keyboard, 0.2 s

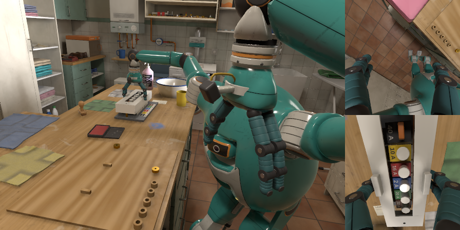R -202 398 1282, 1 100 -1, -98 1 19, 104, tips 0 -62 146, 12 59 147, -12 59 147. L 113 193 322, 0 100 0, -46 0 89, 126, tips 0 75 145, 12 -74 147, -12 -74 147. Base. Camera 485, 2 36 93, 100 -5 0

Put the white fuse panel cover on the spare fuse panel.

R> f1 x15
